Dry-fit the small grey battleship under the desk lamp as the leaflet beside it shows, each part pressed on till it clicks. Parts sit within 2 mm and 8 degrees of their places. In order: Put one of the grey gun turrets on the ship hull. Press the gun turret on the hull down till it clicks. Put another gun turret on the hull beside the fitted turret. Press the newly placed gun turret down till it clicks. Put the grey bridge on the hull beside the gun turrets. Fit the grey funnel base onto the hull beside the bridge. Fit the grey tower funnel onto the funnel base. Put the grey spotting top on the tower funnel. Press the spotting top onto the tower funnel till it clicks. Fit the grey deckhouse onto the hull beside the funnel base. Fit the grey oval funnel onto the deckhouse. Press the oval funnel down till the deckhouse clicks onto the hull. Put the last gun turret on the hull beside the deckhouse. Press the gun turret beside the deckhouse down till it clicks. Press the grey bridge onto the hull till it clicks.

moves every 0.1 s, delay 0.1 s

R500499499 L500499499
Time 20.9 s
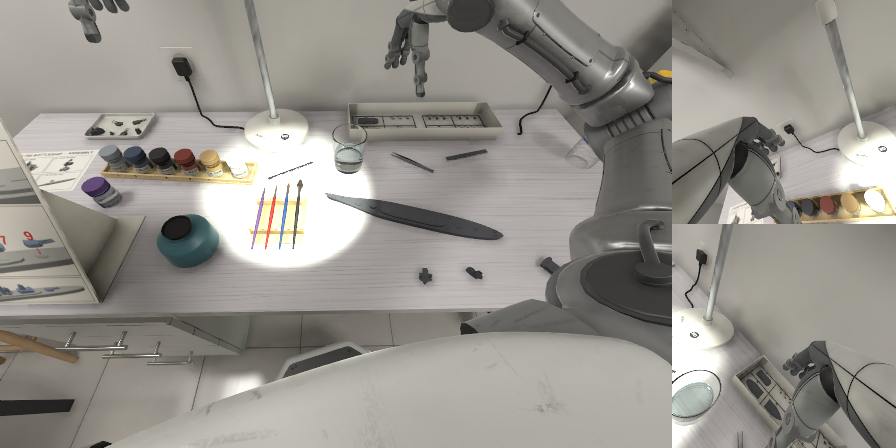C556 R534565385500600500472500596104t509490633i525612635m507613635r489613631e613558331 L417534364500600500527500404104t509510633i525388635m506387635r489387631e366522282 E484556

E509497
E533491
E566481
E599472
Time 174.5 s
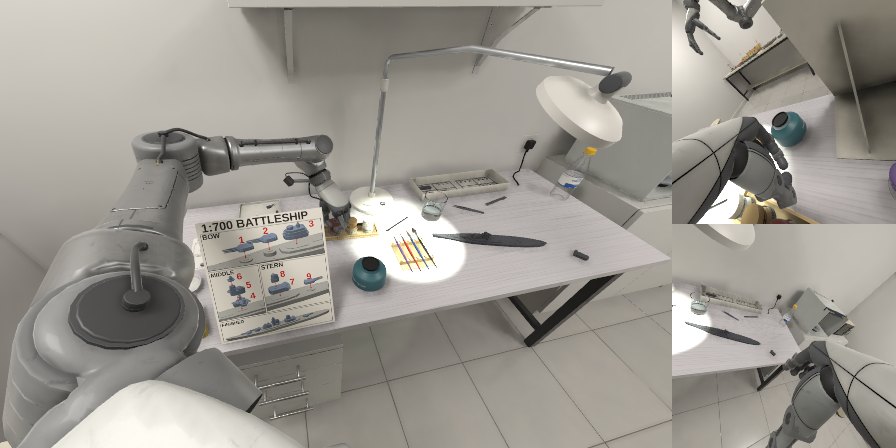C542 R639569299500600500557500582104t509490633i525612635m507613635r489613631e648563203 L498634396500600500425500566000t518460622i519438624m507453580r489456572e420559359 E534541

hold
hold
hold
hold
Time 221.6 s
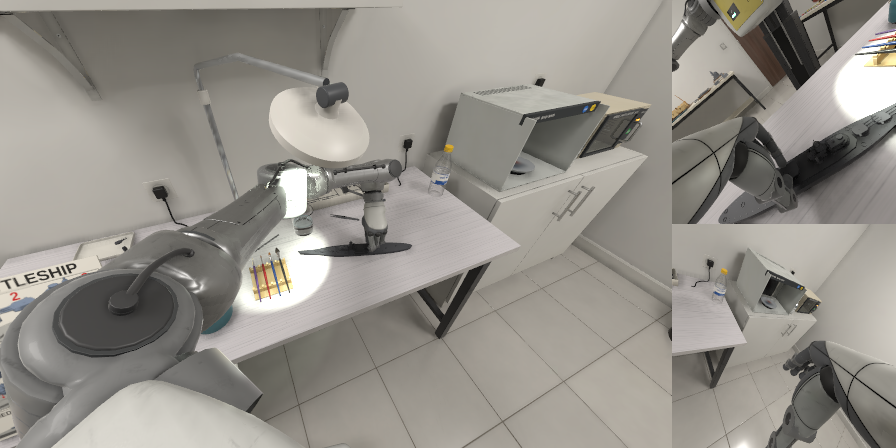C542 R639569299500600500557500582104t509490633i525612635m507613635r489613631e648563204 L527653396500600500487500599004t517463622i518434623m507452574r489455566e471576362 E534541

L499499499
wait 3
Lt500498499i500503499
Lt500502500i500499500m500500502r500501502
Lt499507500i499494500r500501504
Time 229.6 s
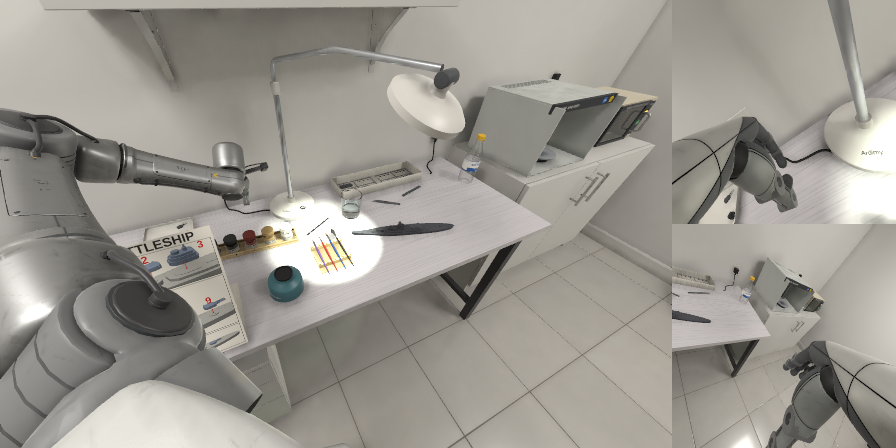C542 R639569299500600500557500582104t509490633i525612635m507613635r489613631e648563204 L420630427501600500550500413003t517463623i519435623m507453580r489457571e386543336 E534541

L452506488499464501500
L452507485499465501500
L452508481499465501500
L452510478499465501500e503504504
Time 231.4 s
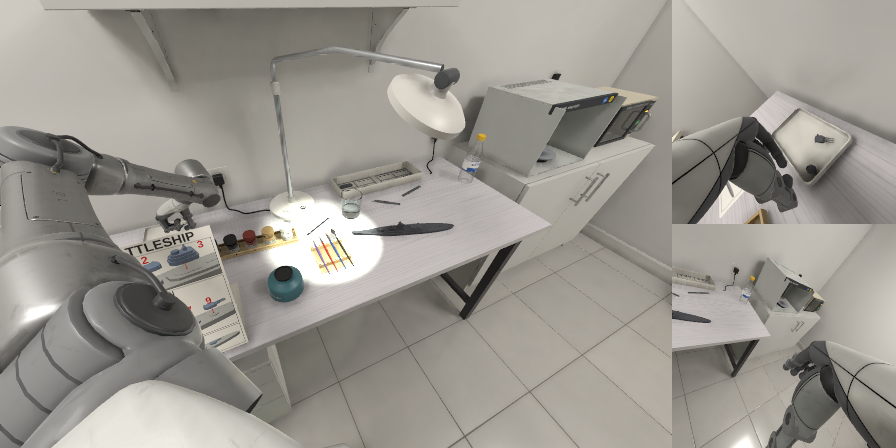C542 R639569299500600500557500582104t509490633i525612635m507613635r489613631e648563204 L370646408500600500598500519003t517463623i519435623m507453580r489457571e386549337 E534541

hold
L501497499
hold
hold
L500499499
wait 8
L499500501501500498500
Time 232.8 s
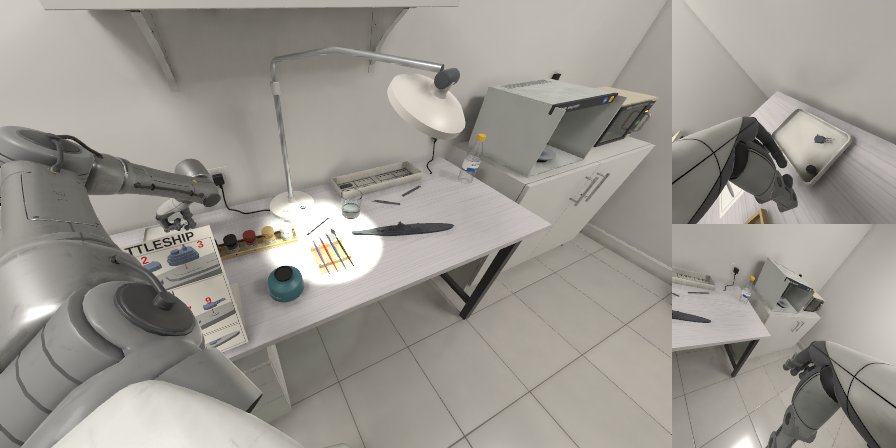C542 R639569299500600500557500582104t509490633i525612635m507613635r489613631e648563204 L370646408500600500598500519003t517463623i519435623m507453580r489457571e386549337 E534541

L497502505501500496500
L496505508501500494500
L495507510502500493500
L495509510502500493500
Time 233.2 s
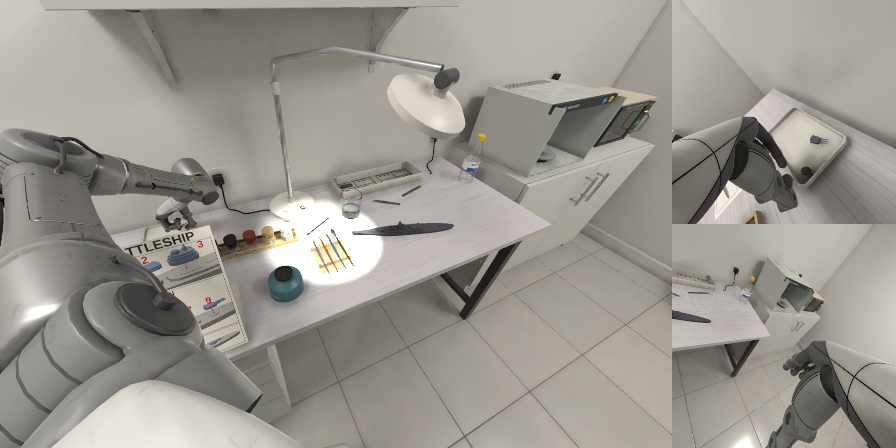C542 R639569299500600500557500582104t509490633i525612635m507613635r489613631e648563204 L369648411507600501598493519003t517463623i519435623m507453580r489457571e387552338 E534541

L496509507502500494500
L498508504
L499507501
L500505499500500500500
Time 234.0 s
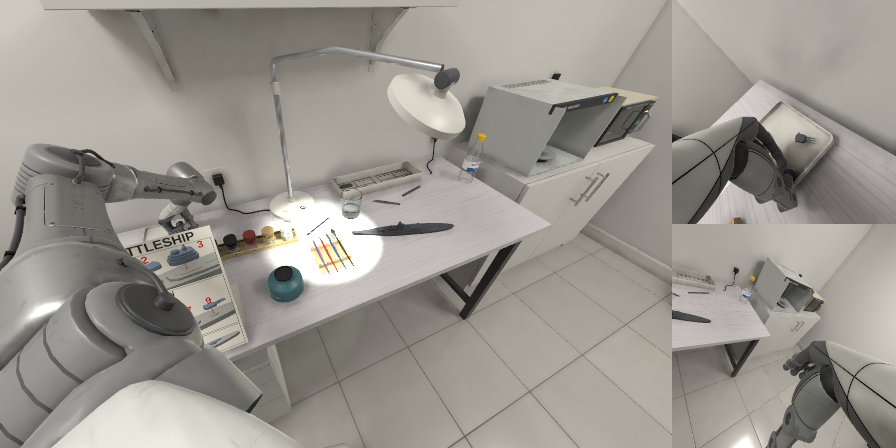C542 R639569299500600500557500582104t509490633i525612635m507613635r489613631e648563203 L368654415514599502597485519003t517463623i519435623m507453580r489457571e389557339 E534541

Lt501495500i500504500
Lt501495500
Lt501495500i500505500
Lt500499500i500502500
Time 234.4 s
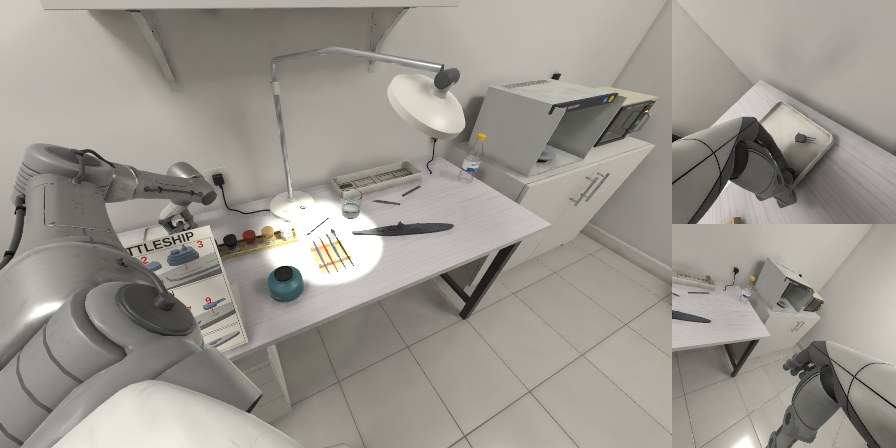C542 R639569299500600500557500582104t509490633i525612635m507613635r489613631e648563203 L368654415514599503597485519000t518459623i519438624m507453580r489457571e389557339 E534541

Lt500498499i500502499m500500499r500500499
Lm500500498r500500498
L499498499t500496499i500503499m500500497r500500497
L498497498
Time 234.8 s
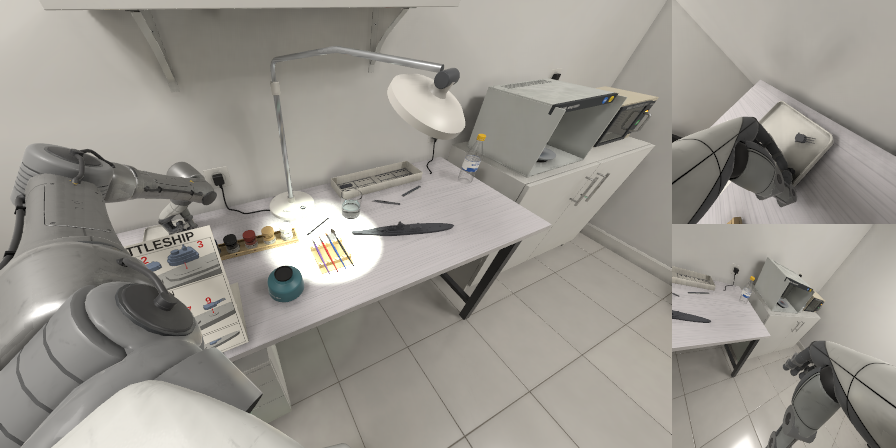C542 R639569299500600500557500582104t509490633i525612635m507613635r489613631e648563204 L368654415514599502597485519000t518458622i519439624m507453578r489457569e388557339 E534541

L497497497500500501500
L496498496500500502500
L494499495500500503500
L494499495
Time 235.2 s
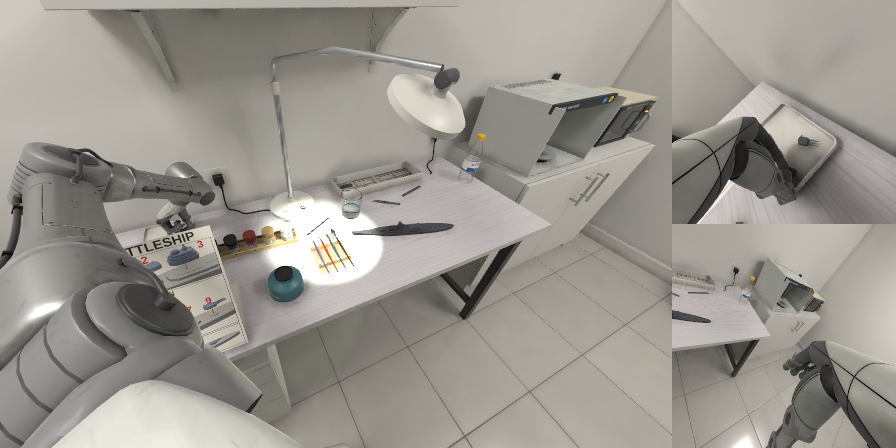C542 R639569299500600500557500582104t509490633i525612635m507613635r489613631e648563204 L366654414512599502597487519000t518456622i519440624m507453577r489457568e388556339 E534541

L494499495499500502500
L493499495499500503500
L494499496
L495499496500500502500
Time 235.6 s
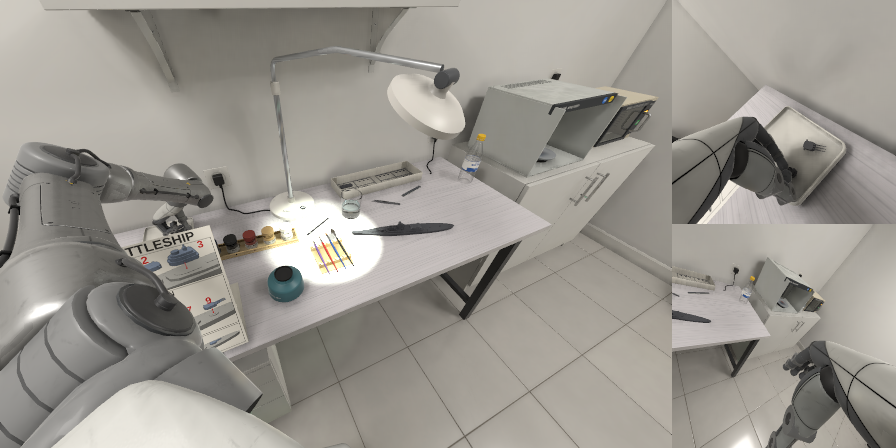C542 R639569299500600500557500582104t509490633i525612635m507613635r489613631e648563204 L363654412509600501598491519000t518457623i519440624m507453577r489457568e388556338 E534541

L496500497
hold
hold
L500501499
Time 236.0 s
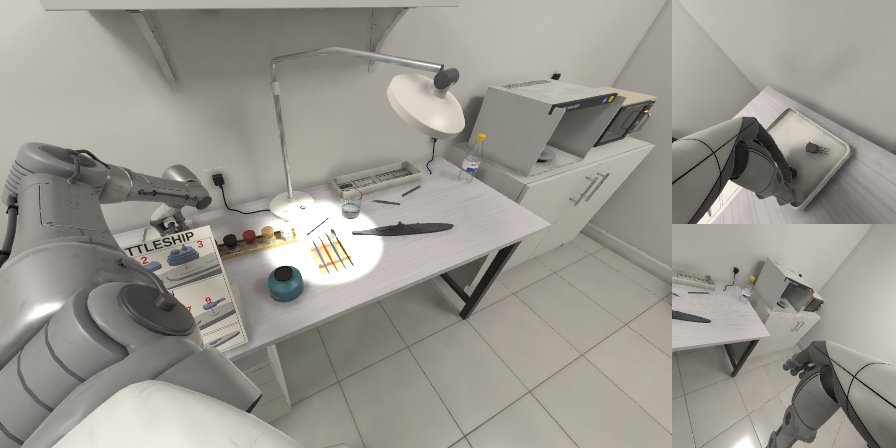C542 R639569299500600500557500582104t509490633i525612635m507613635r489613631e648563204 L362654412507600501598492519000t518457623i519440624m507453577r489457568e387556338 E534541

hold
hold
hold
hold
hold
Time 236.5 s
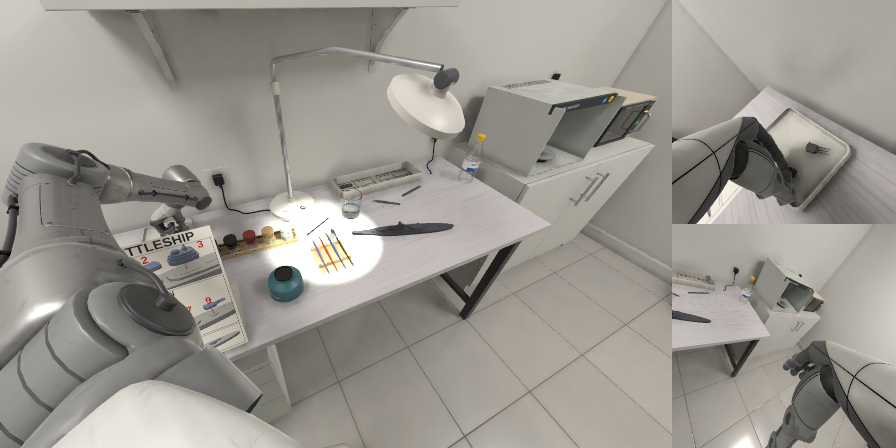C542 R639569299500600500557500582104t509490633i525612635m507613635r489613631e648563204 L362654412507600501598493519000t518457623i519440623m507453577r489457568e387556338 E534541

hold
hold
hold
hold
L501500499
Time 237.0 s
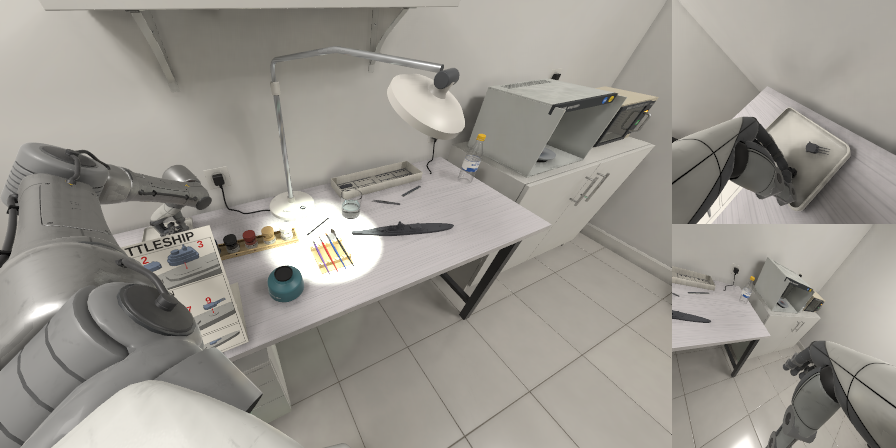C542 R639569299500600500557500582104t509490633i525612635m507613635r489613631e648563204 L362654412507600501598493519000t518457623i519440623m507453577r489457568e387556338 E534541

hold
hold
hold
hold
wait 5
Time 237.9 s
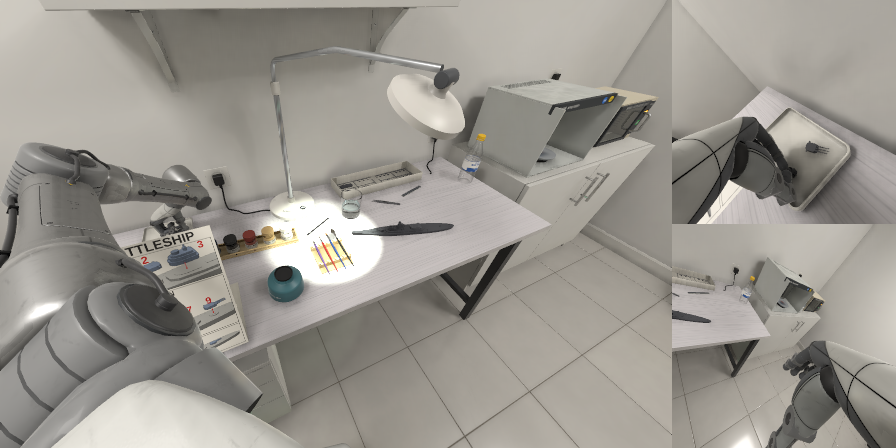C542 R639569299500600500557500582104t509490633i525612635m507613635r489613631e648563204 L362654412507600501598493519000t518457623i519440623m507453577r489457568e387556338 E534541

hold
hold
hold
hold
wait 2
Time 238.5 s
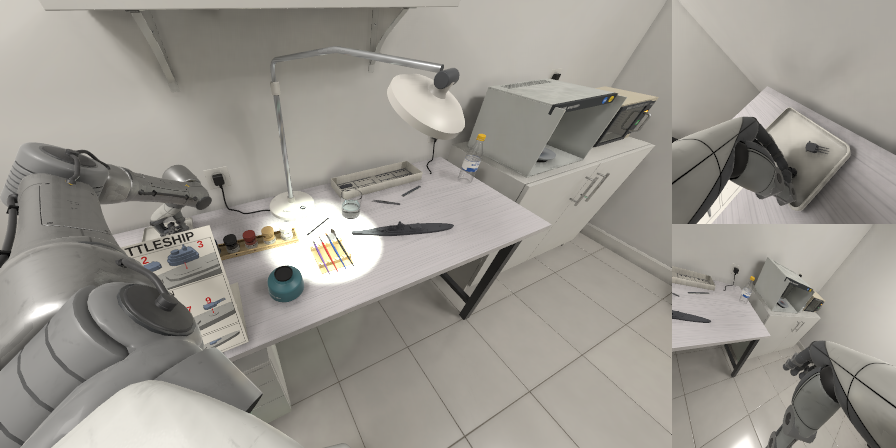C542 R639569299500600500557500582104t509490633i525612635m507613635r489613631e648563204 L362654412507600501598493519000t518457623i519440623m507453577r489457568e387556338 E534541

hold
hold
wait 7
L500499499
Li500501500m500500499r500499499
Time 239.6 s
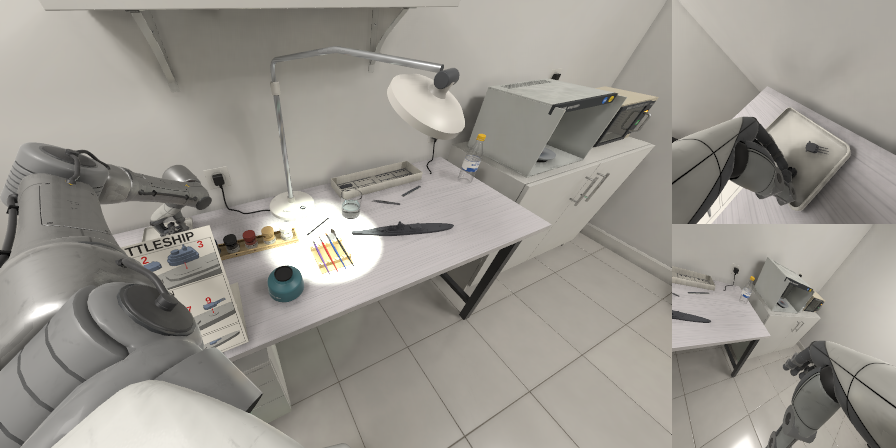C542 R639569299500600500557500582104t509490633i525612635m507613635r489613631e648563204 L362654412507600501598493519000t518457622i519440623m507453577r489457568e387556338 E534541

Lt500499500r500500499
Lt500501500i500500499m500500501r500501500
Li500499500m500500501r500501501
Lt500502500i500498500
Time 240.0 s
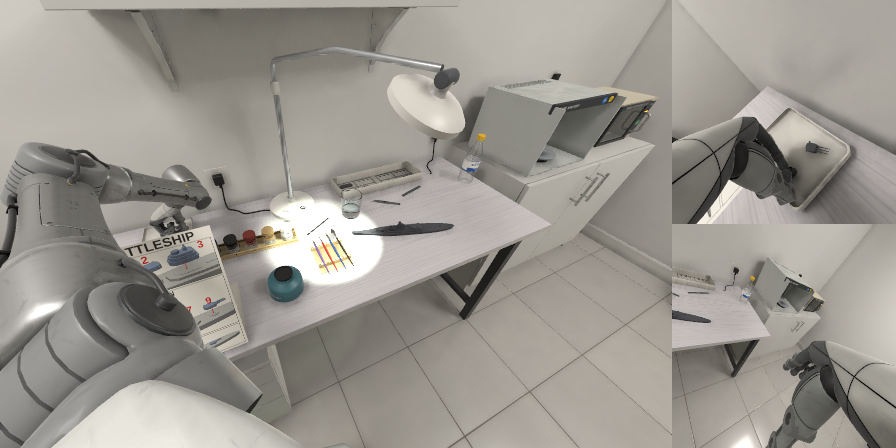C542 R639569299500600500557500582104t509490633i525612635m507613635r489613631e648563204 L362654412507600501598492519000t518457622i519440623m507453576r489457568e387556338 E534541

Lt500502500
Lt499504500i499496500
Lt499507500i499494500m500500501r500500501
Li499495500m500500502r500500502
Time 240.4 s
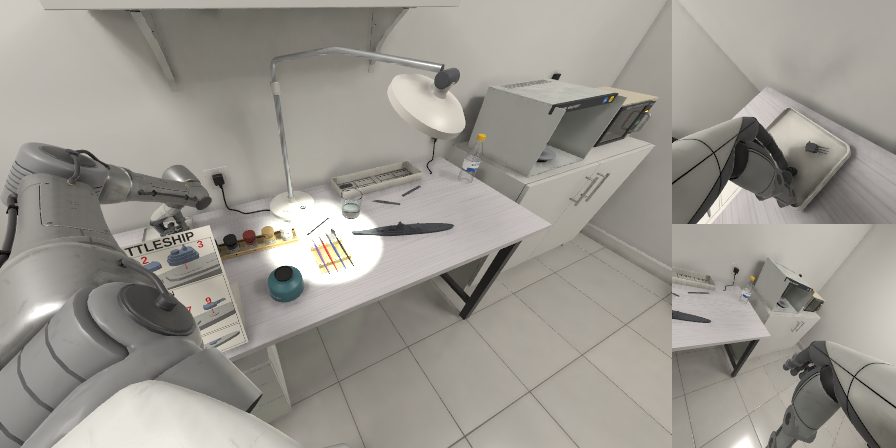C542 R639569299500600500557500582104t509490633i525612635m507613635r489613631e648563204 L362654412507600501598492519000t518459622i519438623m507453577r489457568e387556338 E534541

hold
L500498499m499500502
L500495499r500500501
L501491498500500501500
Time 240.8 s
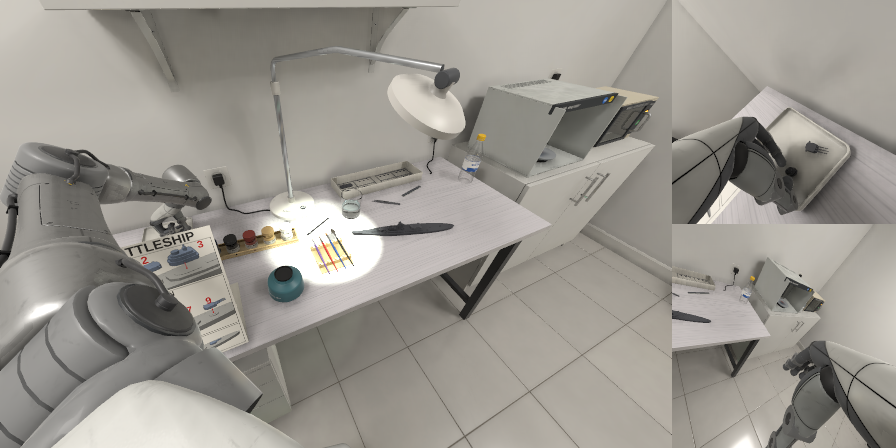C542 R639569299500600500557500582104t509490633i525612635m507613635r489613631e648563203 L362654412507600501598492519006t517465622i518433624m507453580r489457570e387556338 E534541

L501488494500500502500
L502488491499500503500
L502490489499500504500
L502493490500500504500
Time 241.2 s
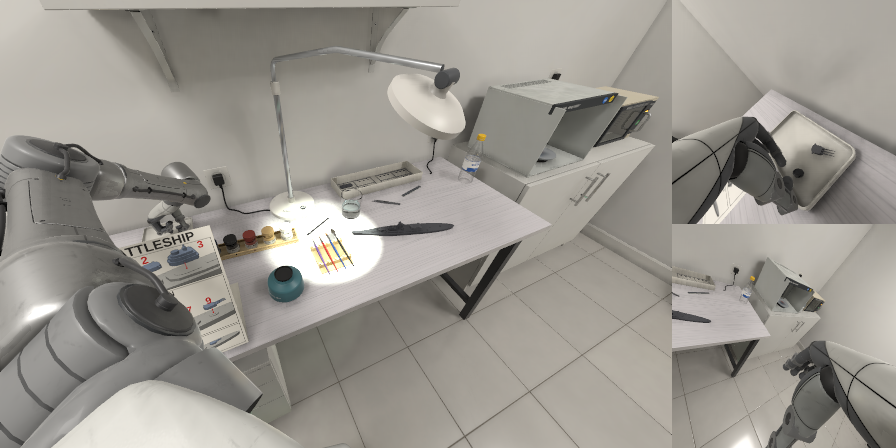C542 R639569299500600500557500582104t509490633i525612635m507613635r489613631e648563204 L362650410505600501598495519006t517465622i518433624m506453580r489457571e386552336 E534541

L502495492499500503500
L501496494
L501497496
hold
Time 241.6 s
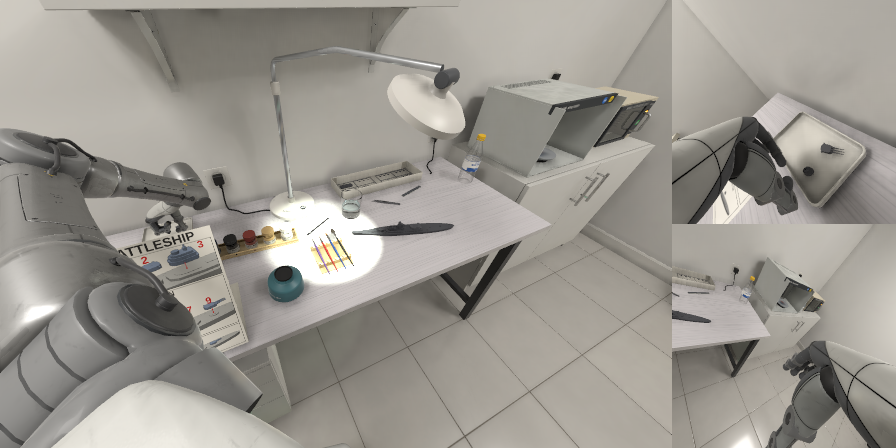C542 R639569299500600500557500582104t509490633i525612635m507613635r489613631e648563204 L362648407500600500598500519006t517465622i518433624m506453580r489457571e385550335 E534541

hold
hold
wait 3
L499500503500501501500
L499501507
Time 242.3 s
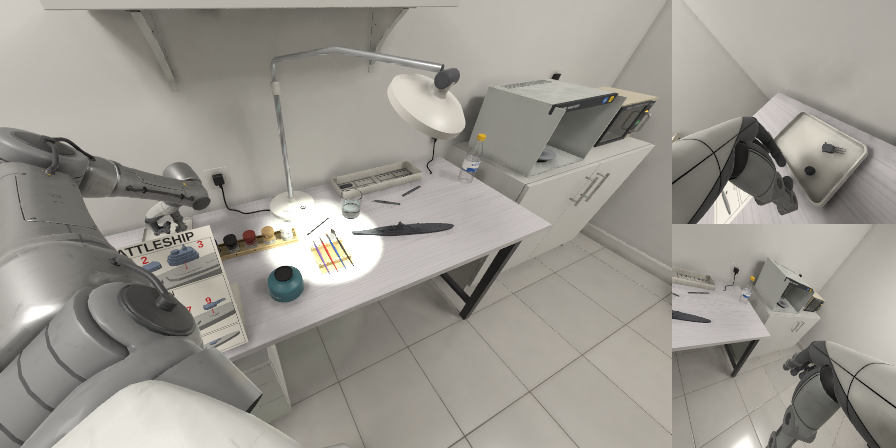C542 R639569299500600500557500582104t509490633i525612635m507613635r489613631e648563204 L362648406500600500598500519006t517465622i518433624m506453580r489457571e385549335 E534541

L498502511
L497504513501501500500
L498509509
L499512504
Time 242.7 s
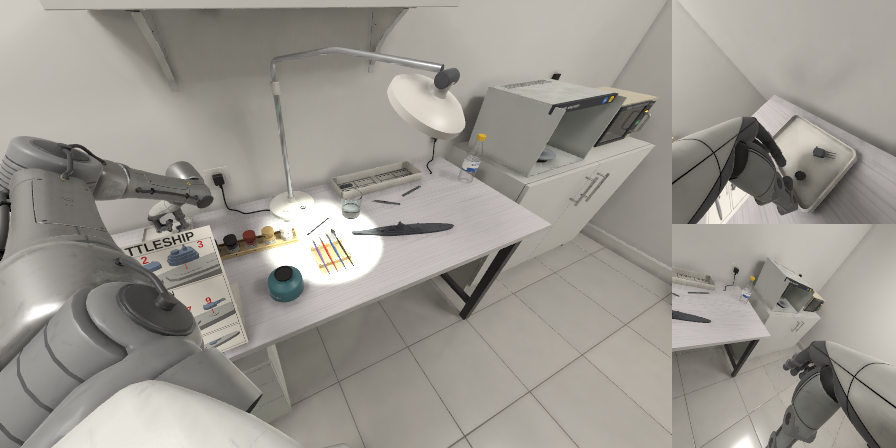C542 R639569299500600500557500582104t509490633i525612635m507613635r489613631e648563204 L361649411500600500598500518006t517465622i518433624m506453580r489457571e387554337 E534541

L500512500
L500510499
L500506499
L500504499
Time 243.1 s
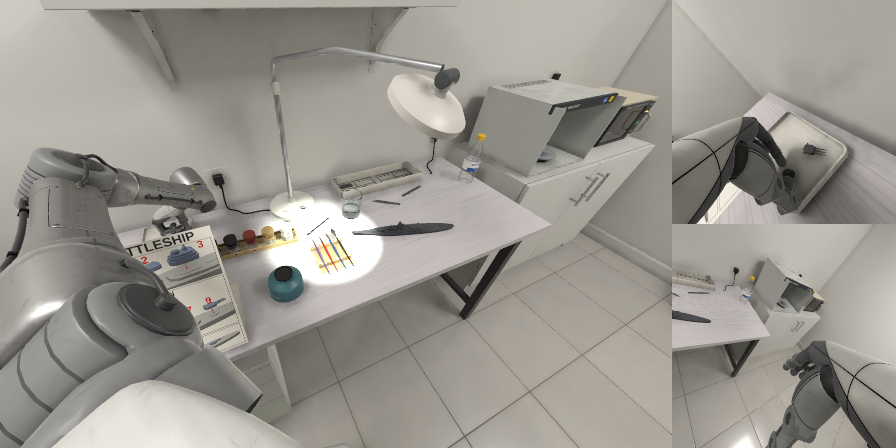C542 R639569299500600500557500582104t509490633i525612635m507613635r489613631e648563203 L361655413500600500598500518006t517465622i518433624m506453580r489457571e389559339 E534541

hold
hold
Lt500498500i500501500
Lt501495500i501505500
Lt501495500
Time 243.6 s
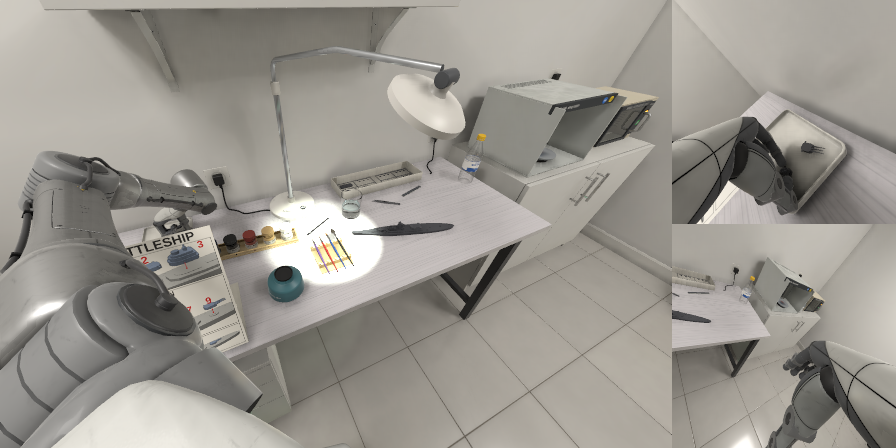C542 R639569299500600500557500582104t509490633i525612635m507613635r489613631e648563204 L361656413500600500598500518006t517465622i518433624m506453580r489457571e389560339 E534541

Lt501495500i500505500
Lt501495500i500505500
Lt500499500i500501500
Lt500498499i500502499m500500499r500499499
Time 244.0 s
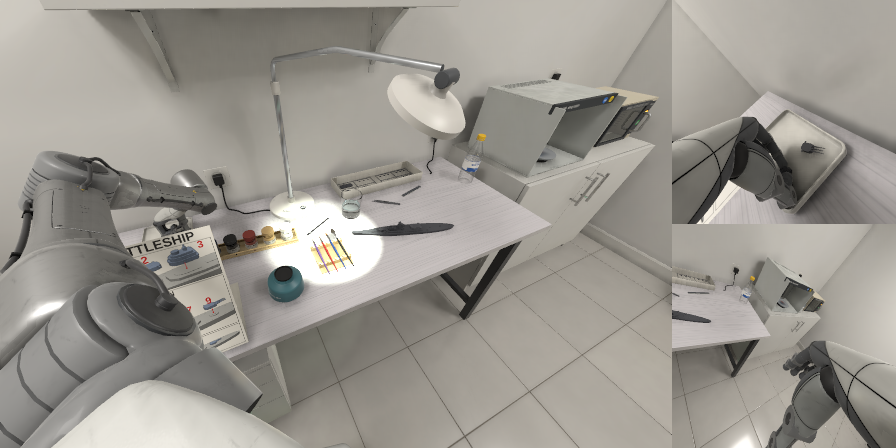C542 R639569299500600500557500582104t509490633i525612635m507613635r489613631e648563204 L361656413500600500598500518000t518460623i519437624m506453580r489457571e389560339 E534541

Lm500500498r500499498
Lt500497499i500504499m500500497r500499497
hold
hold
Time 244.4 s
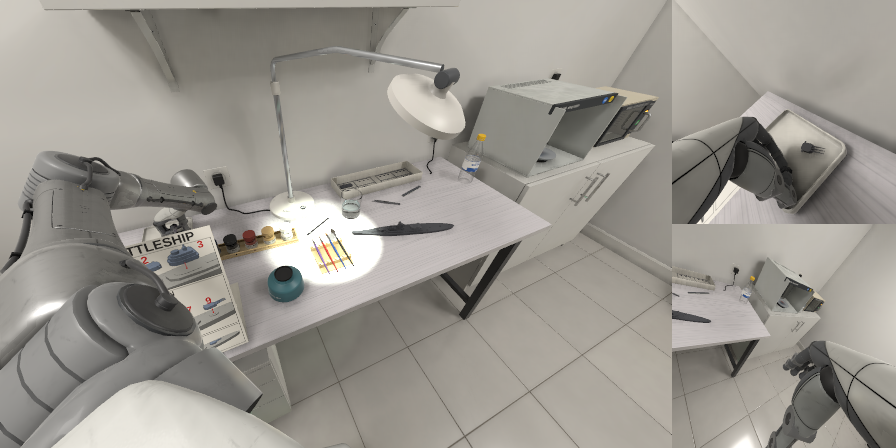C542 R639569299500600500557500582104t509490633i525612635m507613635r489613631e648563204 L361656413500600500598500518000t518460622i519438624m507453578r489456569e389560339 E534541

hold
hold
L501500498
hold
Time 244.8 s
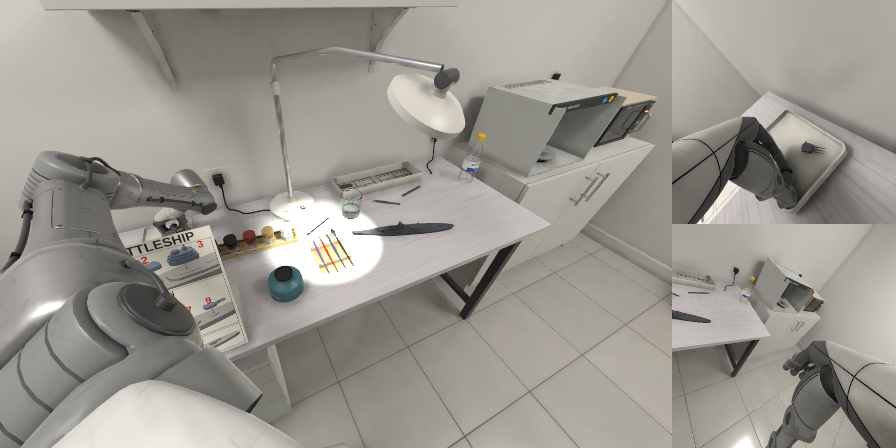C542 R639569299500600500557500582104t509490633i525612635m507613635r489613631e648563204 L361656413500600500598500518000t518460623i519438624m507453577r489456568e389560339 E534541

hold
hold
L500498499
L500495499
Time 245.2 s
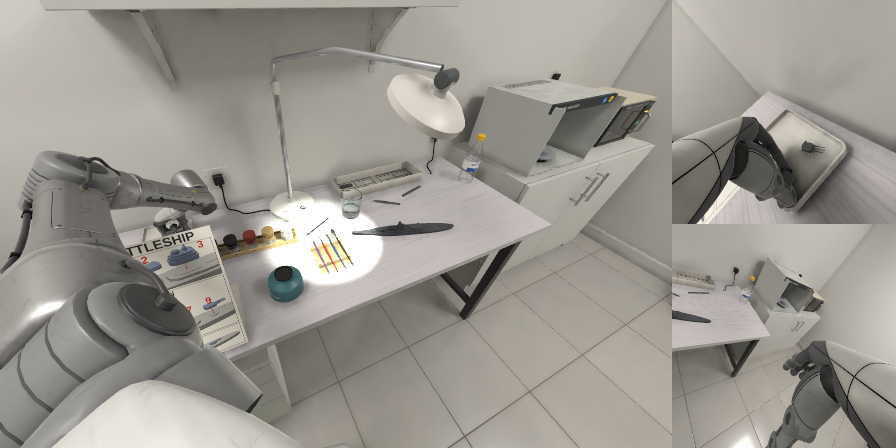C542 R639569299500600500557500582104t509490633i525612635m507613635r489613631e648563204 L361656413500600500598500518000t518460623i519438624m507453577r489456568e389560339 E534541

L500491499
L500488499
L501486499
L500486499
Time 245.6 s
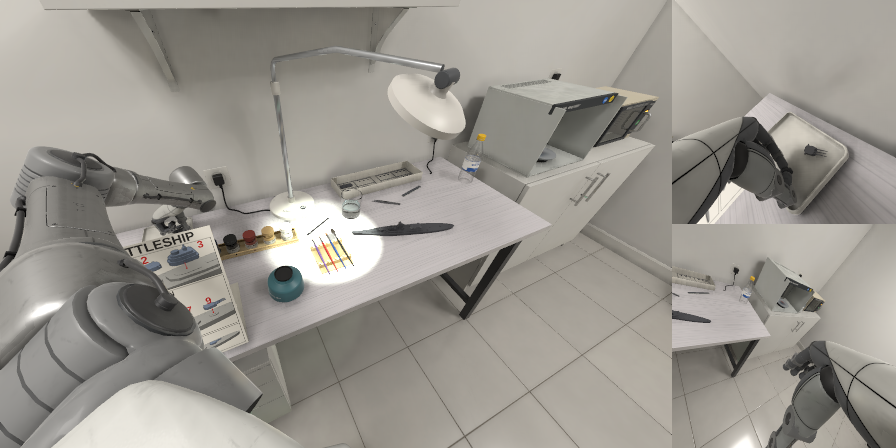C542 R639569299500600500557500582104t509490633i525612635m507613635r489613631e648563203 L361653413500600500598500518000t518460623i519438624m507453577r489456568e388558339 E534541

L500489498
L500492498
hold
hold
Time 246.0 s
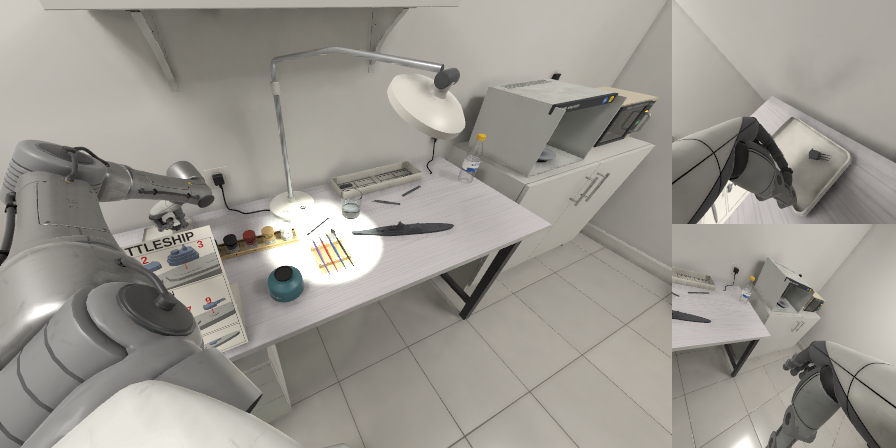C542 R639569299500600500557500582104t509490633i525612635m507613635r489613631e648563204 L361649413500600500598500518000t518460623i519438624m507453577r489456568e387555338 E534541

hold
L506489501500501500500
L513479503500503500500
L527473506500507500500
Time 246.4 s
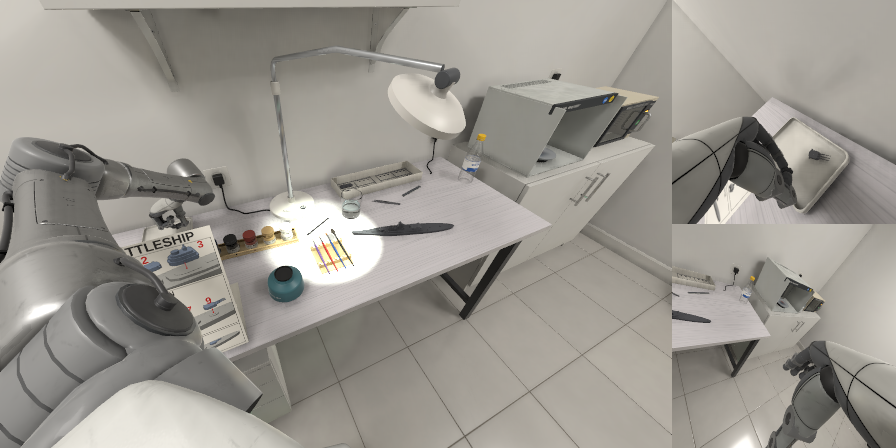C542 R639569299500600500557500582104t509490633i525612635m507613635r489613631e648563203 L363646413500600500599500516000t518460623i519438624m507453577r489456568e387554337 E534541

L541471509500510500500e503483501
L552472511500512500500
L557474512500514500500
L561477511500515499500
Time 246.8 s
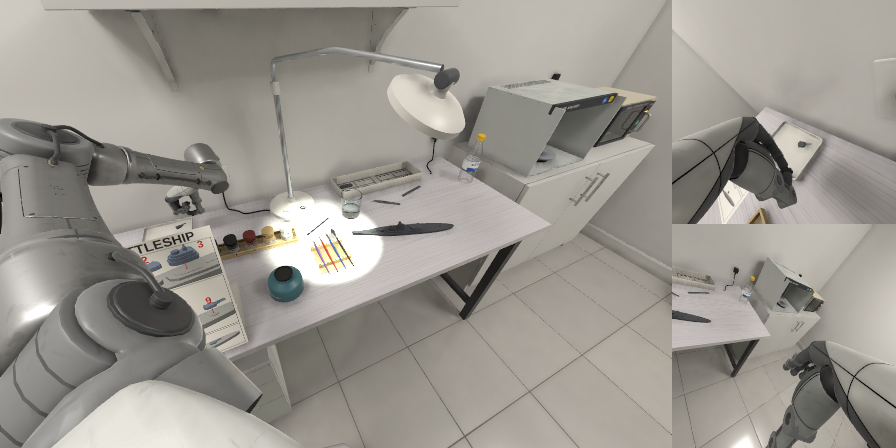C542 R639569299500600500557500582104t509490633i525612635m507613635r489613631e648563204 L382635418499600501600501501000t518460623i519438624m507453577r489456568e388547338 E534541

L562479510500515499500
L563480508499515499500
L563482507499515500500
L564484506500515500500
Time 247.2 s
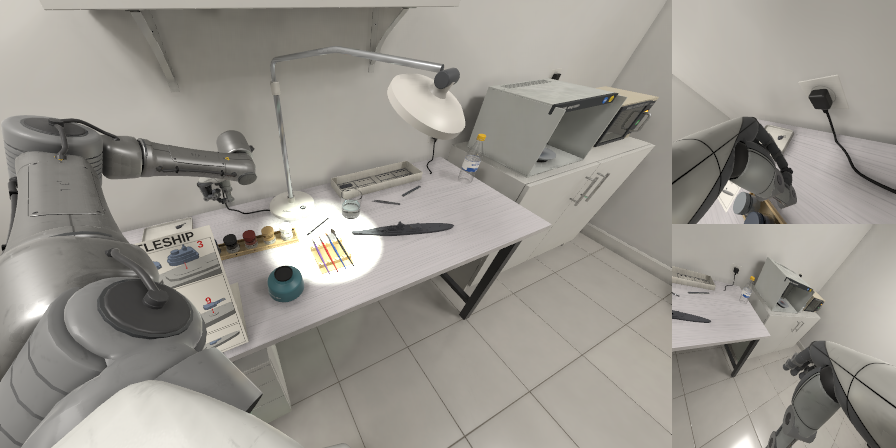C542 R639569299500600500557500582104t509490633i525612635m507613635r489613631e648563204 L409626422499600500598500478000t518460623i519438624m507453577r489456568e391546341 E534541

L564485505500515499500e519507516
L564486504500515499500e523506518
L565486503500515499500
L565488501500515500500
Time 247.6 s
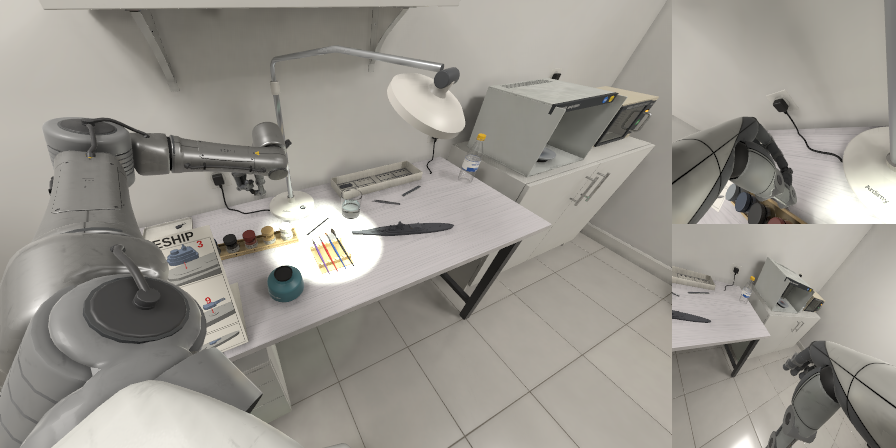C542 R639569299500600500557500582104t509490633i525612635m507613635r489613631e648563204 L436620424499600500590501456000t518460623i519438624m507453577r489456568e399549348 E534541

L565489500500515500500
L565491499500515499500
L565492499500515499500
L565493498500515499500e538510518
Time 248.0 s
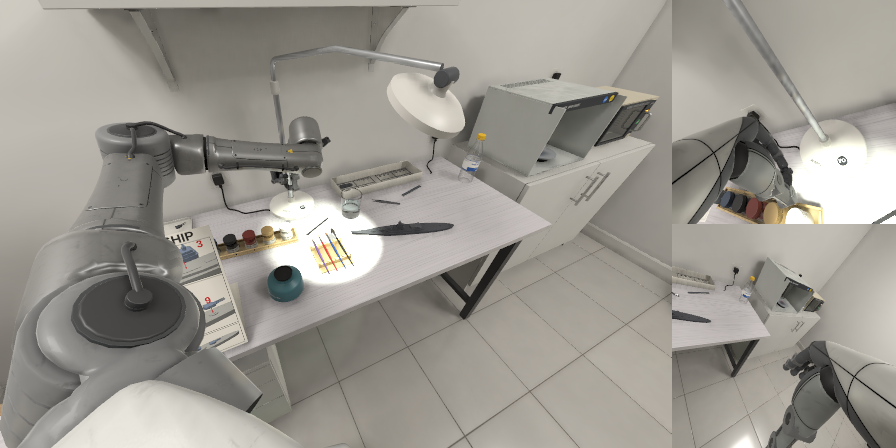C542 R639569299500600500557500582104t509490633i525612635m507613635r489613631e648563204 L465615425500600500578500437000t518460623i519438624m507453577r489456568e411553355 E534541

L565494497500514500500e540507516
L565496496501514500500e541508514
L566497496501515499500e544511513
L565500496500515499500e545508511
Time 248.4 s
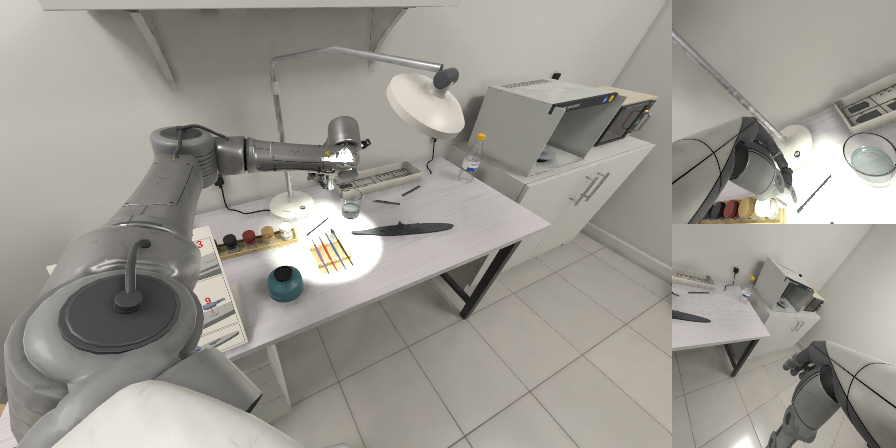C542 R639570299500600500557500582104t509490633i525612635m507613635r489613631e648563203 L497614423499600500560501420000t518460623i519438624m507453577r489456568e432559363 E534541

L565502496500515499500
L565504495500514499500
L564506495501514499500
L563510495501514500500
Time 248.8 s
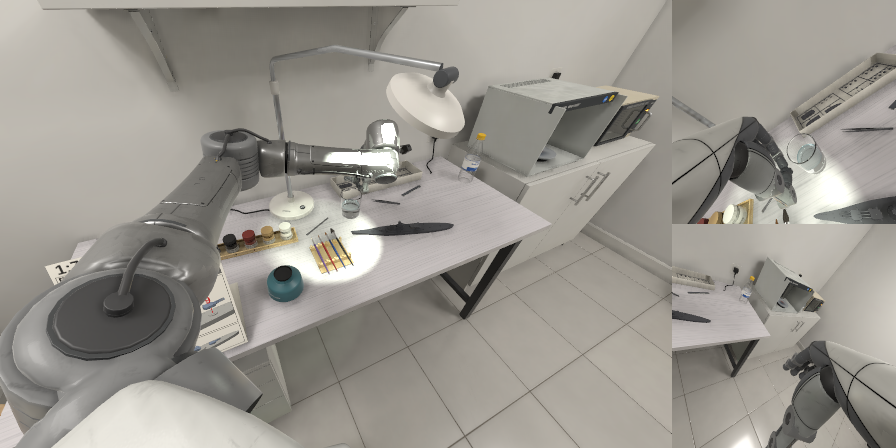C542 R639569299500600500557500582104t509490633i525612635m507613635r489613631e648563203 L522615422500600500544500410000t518460623i519438624m507453577r489456568e447561366 E534541

L562515495501514499500e550508498
L561521495501513499500
L557527495500512499500
L549535496500511499500
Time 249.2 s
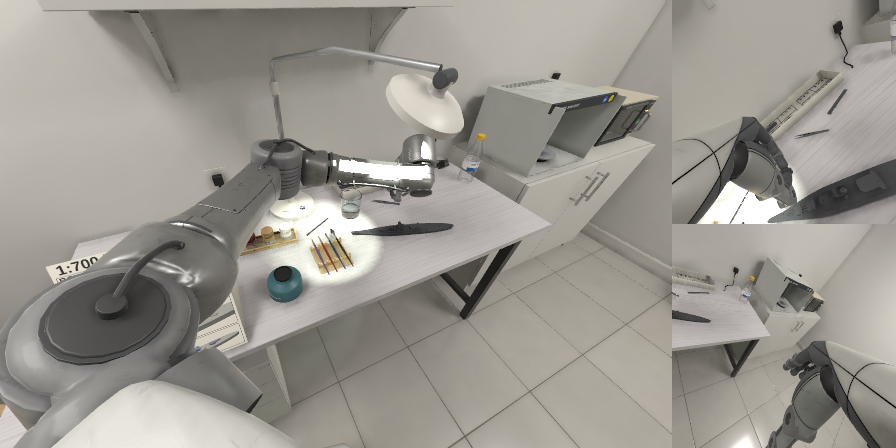C542 R639570299500600500557500582104t509490633i525612635m507613635r489613631e647563203 L553625420499600499523500403000t518460623i519438624m507453577r489456568e474567364 E534541

L539541497501509499500
L525541498501506499500
L513537499501503499500
L504528500e511514491
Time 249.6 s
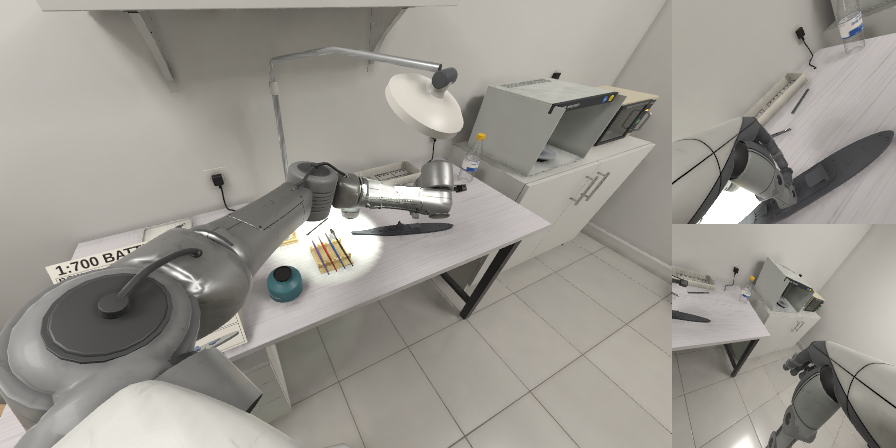C542 R639570299500600500557500582104t509490633i525612635m507613635r489613631e647563203 L565640419499600499513500401000t518460623i519438624m507453577r489456568e485574359 E534541

L499518500
L497508500501500499500
hold
hold
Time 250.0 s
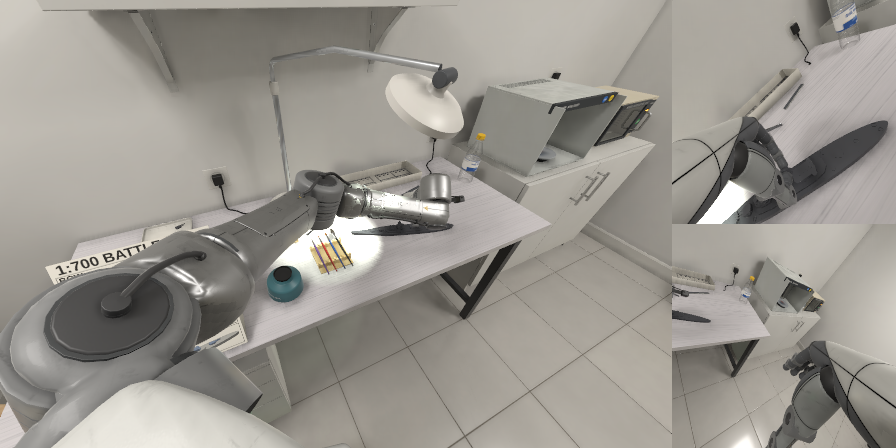C542 R639569299500600500557500582104t509490633i525612635m507613635r489613631e647563203 L566647419500600501512501401000t518460623i519438624m507453577r489456568e488578357 E534541

hold
hold
hold
L497499500
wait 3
